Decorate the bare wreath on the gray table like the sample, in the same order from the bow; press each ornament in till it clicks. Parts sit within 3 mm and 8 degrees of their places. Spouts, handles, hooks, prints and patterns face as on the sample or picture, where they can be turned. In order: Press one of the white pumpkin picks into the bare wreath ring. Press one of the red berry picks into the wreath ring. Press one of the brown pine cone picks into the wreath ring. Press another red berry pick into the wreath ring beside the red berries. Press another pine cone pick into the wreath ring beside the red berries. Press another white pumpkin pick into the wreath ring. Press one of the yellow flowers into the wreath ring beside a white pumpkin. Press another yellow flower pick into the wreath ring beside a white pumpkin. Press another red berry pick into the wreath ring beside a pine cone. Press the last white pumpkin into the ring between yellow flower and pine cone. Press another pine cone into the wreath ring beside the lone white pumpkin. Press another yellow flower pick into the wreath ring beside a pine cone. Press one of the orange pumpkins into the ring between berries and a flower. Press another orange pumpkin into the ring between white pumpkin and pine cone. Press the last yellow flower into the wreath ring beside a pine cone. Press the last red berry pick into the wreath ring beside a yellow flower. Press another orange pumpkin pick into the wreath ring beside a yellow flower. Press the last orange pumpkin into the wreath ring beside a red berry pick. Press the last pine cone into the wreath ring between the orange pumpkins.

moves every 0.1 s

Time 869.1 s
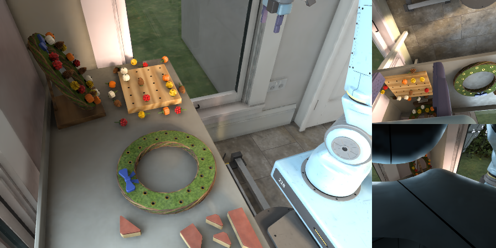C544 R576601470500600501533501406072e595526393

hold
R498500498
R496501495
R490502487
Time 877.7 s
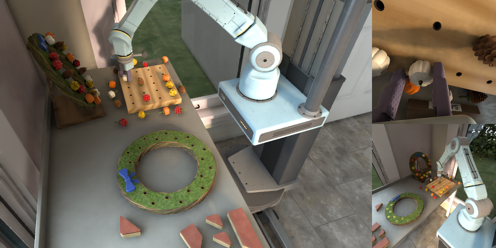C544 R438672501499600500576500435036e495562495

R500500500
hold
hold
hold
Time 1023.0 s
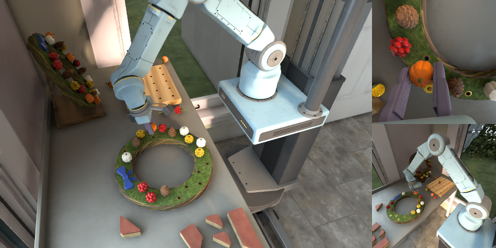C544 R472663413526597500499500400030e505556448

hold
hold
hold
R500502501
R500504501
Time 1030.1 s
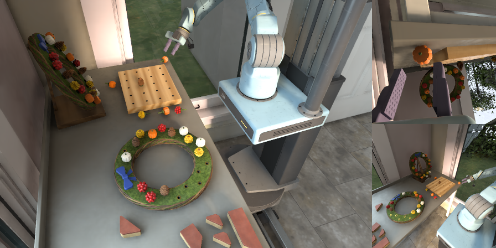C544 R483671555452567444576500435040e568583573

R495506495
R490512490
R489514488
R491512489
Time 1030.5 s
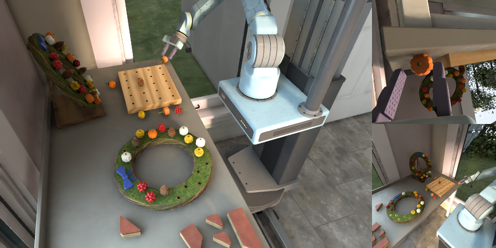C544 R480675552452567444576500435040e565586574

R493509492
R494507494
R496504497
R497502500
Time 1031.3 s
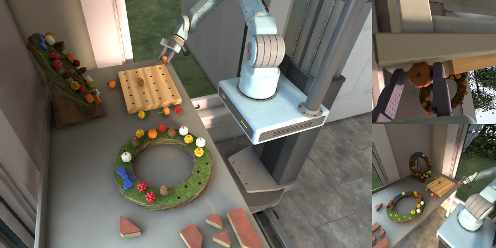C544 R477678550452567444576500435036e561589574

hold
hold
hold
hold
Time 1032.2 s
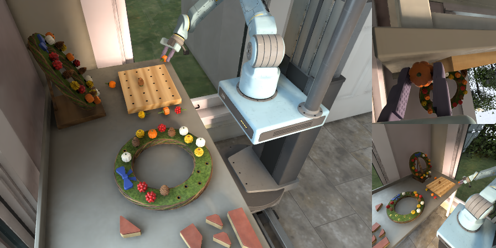C544 R477676549452567444576500435029e562587574

R497477478506498497500
R494477462511497495500
R493482451514496494500
R492486444515495493500
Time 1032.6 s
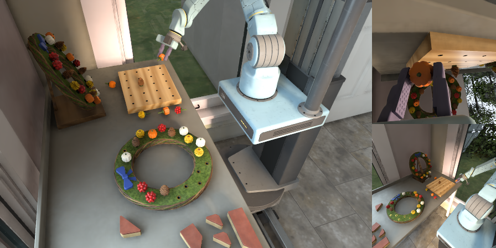C544 R474667534458578453579504438029e552569562

R493488445515496493500
R494491450514496493500
R494492452514496493500e461466441
R493493456513496494500e467473442
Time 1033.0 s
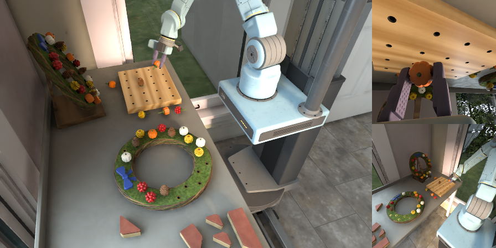C544 R471663512470590468583508445029e533551538

R494494459512497495500e472478443
R495495461511497495500e476482443
R495495462511497495500e479485444
R494496463511497495500e483489447
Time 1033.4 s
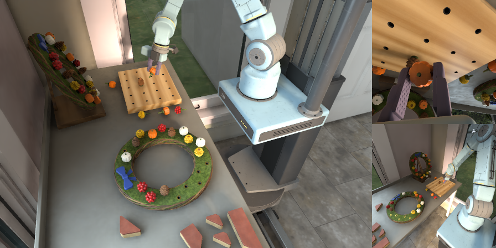C544 R468660494478596483586510451029e523542514

R494496463511497495500e485493450
R494496459512497495500e486496453
R494495456513497494500e486500457
R493496452513496494500e485504455
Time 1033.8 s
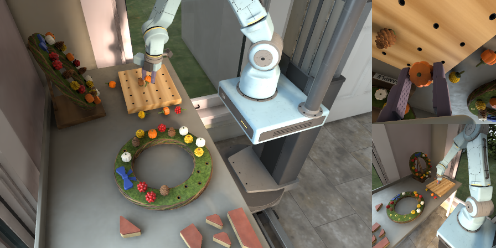C544 R466659479486599497589511456029e516541493

R492496449514496493500e484507452
R492496449515496493500e484511452
R492497446515495493500
R492497445515495493500
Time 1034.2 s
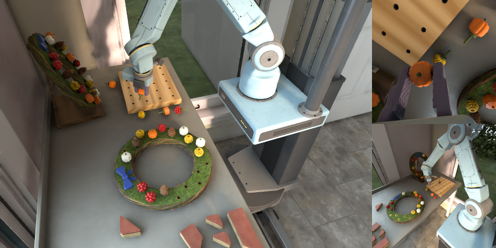C544 R462657454497598520593510465029e509545473

R492497443516495493500
R492499443516496493500
R492500443516496492500
R492501445516496492500
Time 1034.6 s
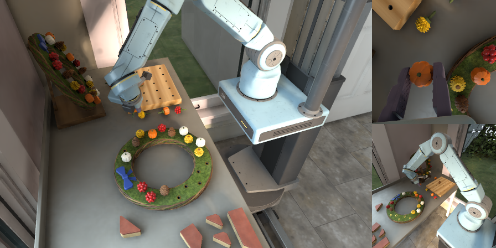C544 R458656429505590543596507474029e502558449

R492503447515496493500
R492505449514496494500
R493509456512496494500
R495512464510497495500
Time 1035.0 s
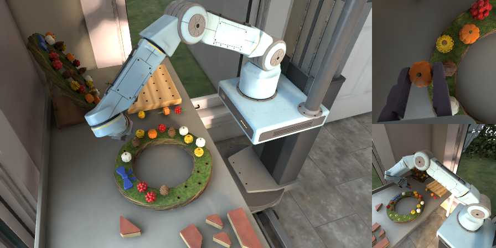C544 R454658407510578561598502481029e500578426

R497512478506499497500
R498510491
R499505499500500500500
hold
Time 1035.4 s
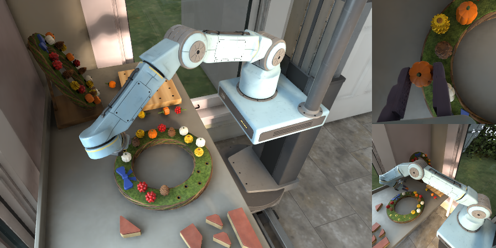C544 R453663401512575566598500482029e500588419

hold
hold
R499500501
R499502501
R498504502
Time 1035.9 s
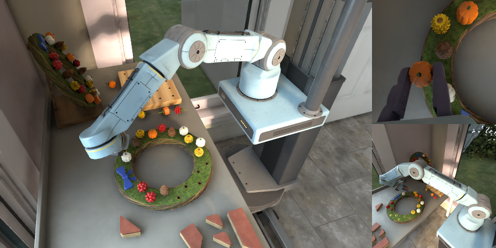C544 R453663402512575566598500482029e500588419

R499505501
R500505500
R500506500
R500506500
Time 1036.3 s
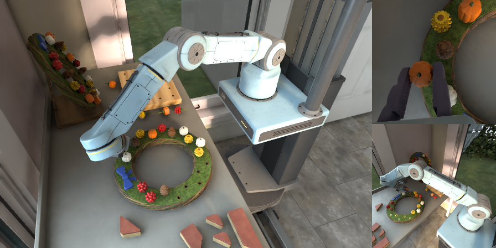C544 R453665402512575566598500482029e499589419

R500506500
R500505500
R500506500
R500506500
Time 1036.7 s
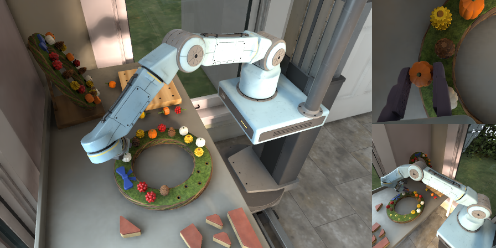C544 R453668402512575566598500482029e499591419

R500506500
R500505500
R500505500
R500506500
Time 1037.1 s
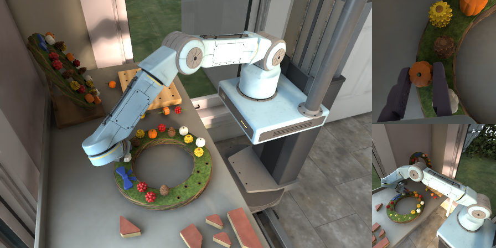C544 R453670402512575566598500482029e499592418

R500506500
R500506500
R500508500
R500510500
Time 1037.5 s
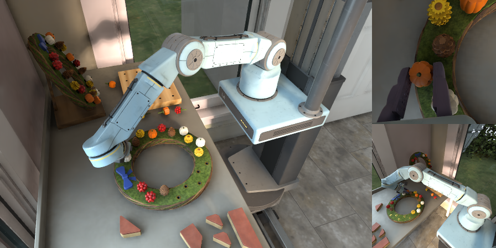C544 R453671402512574566598501482029e498593418

R500513500
R499501500
hold
hold
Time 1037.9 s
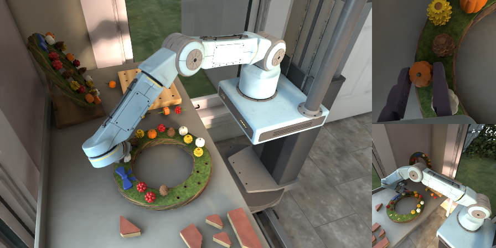C544 R453671402511575566598501482029e499593418

hold
hold
hold
R501501501500500499510
R501501501500500499507
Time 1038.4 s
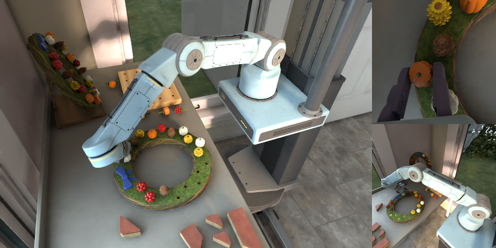C544 R453671402511574566598501482032e499593418

hold
hold
hold
R501499500
R502497499
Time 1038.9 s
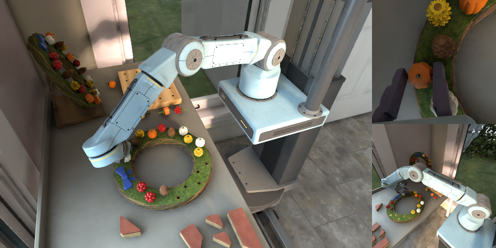C544 R453671402512574566598500482037e499593418

R502494499500500500503
R500489502499497499500
R499481509497491496500
R499478517494484492500
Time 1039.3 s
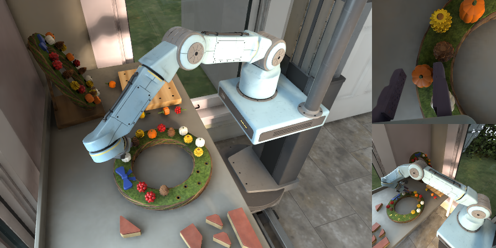C544 R453666403510575565599497488040e499587420

R498483525490475487500
R497490531488470484500
R498494532488468484500
R499496531487468484500
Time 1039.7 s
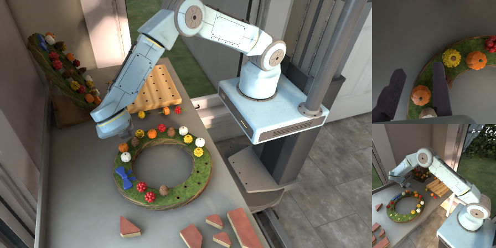C544 R453661416502584554592478531040e498571436

R499498531487468484500e493476548
R498499532488468483500
R499500531488469484500
R500502531487469484500
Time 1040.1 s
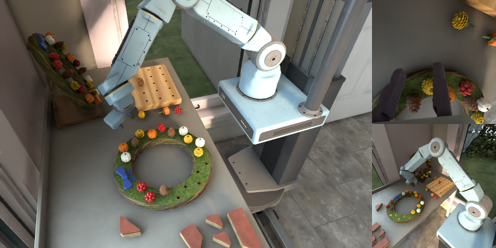C544 R452660427501592540564469570040e496562456

R501502532488469483500
R501504532488468483500
R501506531487469484500
R501508531488470484500
